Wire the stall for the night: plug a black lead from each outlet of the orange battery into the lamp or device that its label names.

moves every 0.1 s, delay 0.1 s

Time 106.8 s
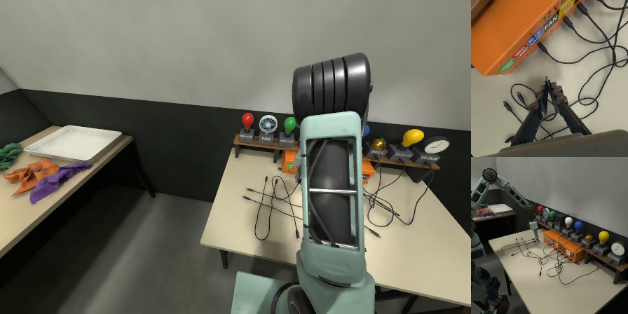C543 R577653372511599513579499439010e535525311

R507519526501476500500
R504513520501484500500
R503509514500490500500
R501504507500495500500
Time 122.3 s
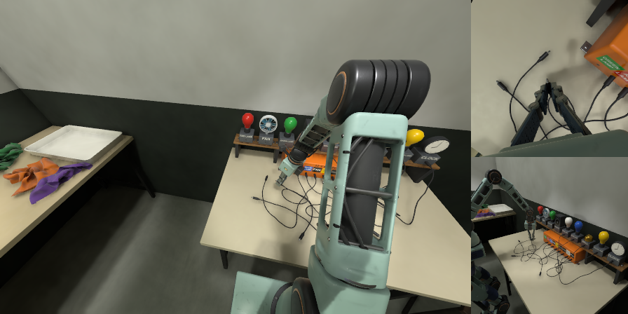C543 R556659375489598514579500562010e548524309

R522502515500538500500
R521503518500536500500
R518507521500531500500
R514509522500524499500
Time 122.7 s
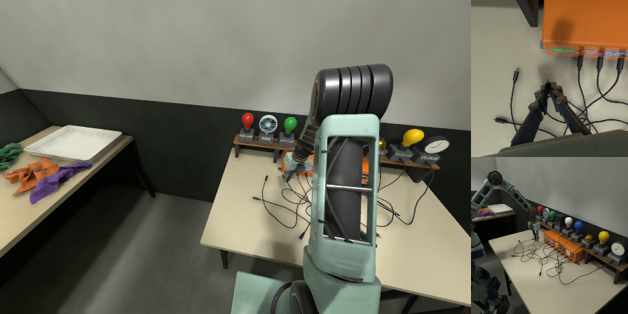C543 R565659382498598517600501508010e542528314

R509510519500515499500
R505508514500508500500
R501504508
R500501503501501500500
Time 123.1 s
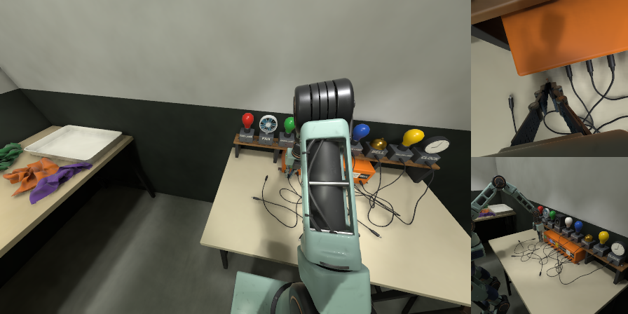C544 R570663390502599516598500483010e539535320

hold
hold
hold
R502499502
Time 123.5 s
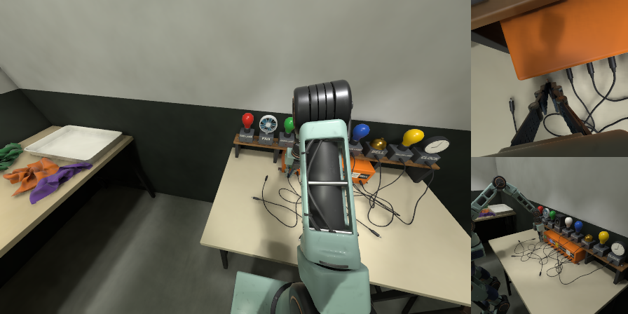C543 R570664391503598517598501482010e539536321

R504498504
R505498504
R504498505
R503498506
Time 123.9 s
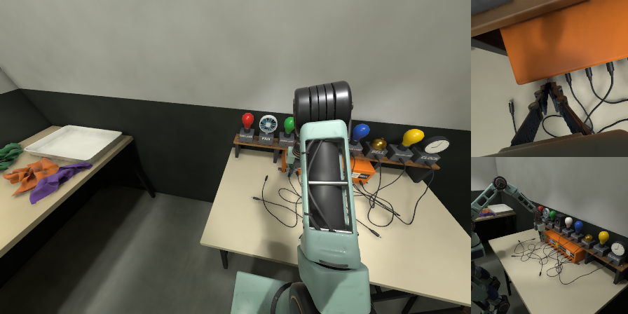C543 R571663392502599517598501482010e539536321

R502499506501500500500
R502499506
R501498507502500500500
R501498509502500499500
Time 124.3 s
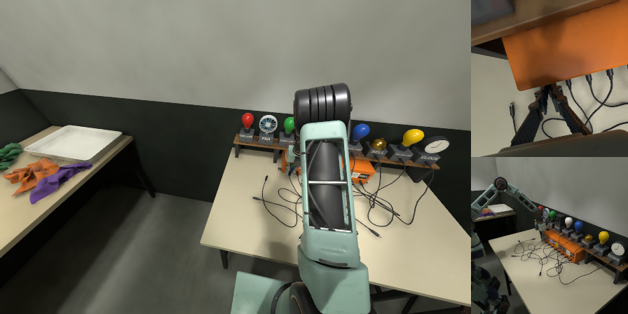C543 R572663394502598517598501482010e540537322

R502498510503500499500
R502497512
R503497514
R503497517504500499500
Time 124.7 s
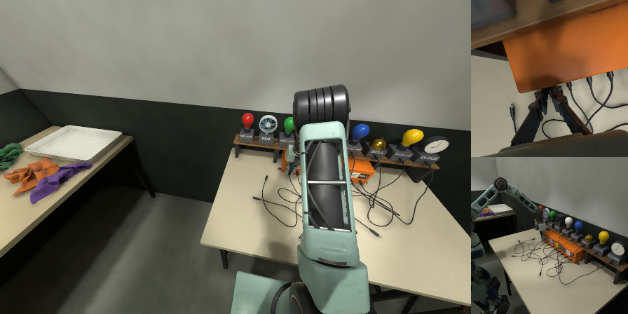C543 R572663396502599517598501482010e540538323

R503496517505500499500
R503496516
hold
R503496516505500498500
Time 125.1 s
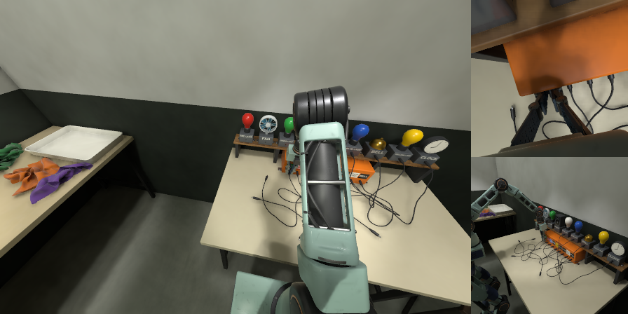C543 R572663397502599517598501482010e541539324

Re497499500
hold
hold
R501497508502500499500
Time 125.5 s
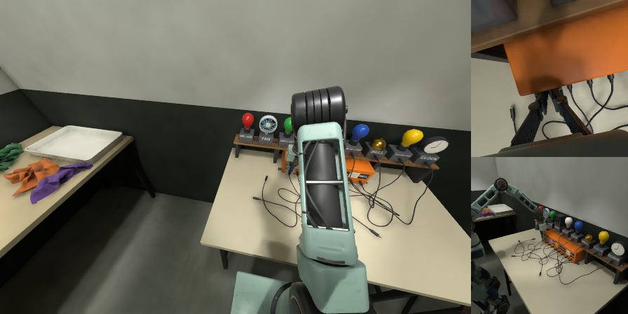C543 R572663397503598517598501482010e540539324

R500499501500500500500
R499499499
R499499499500500500515
hold
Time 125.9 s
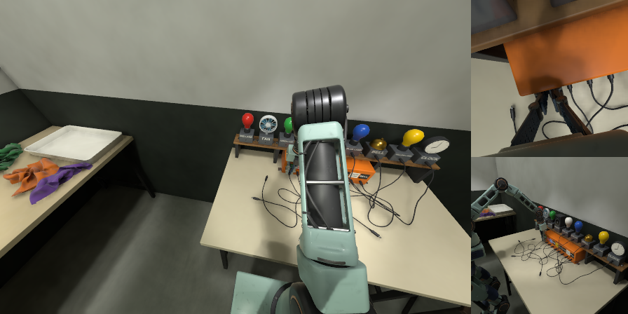C544 R572663396503599517598500482010e539539323

hold
hold
R500499499500499500500
R499492497500496500500
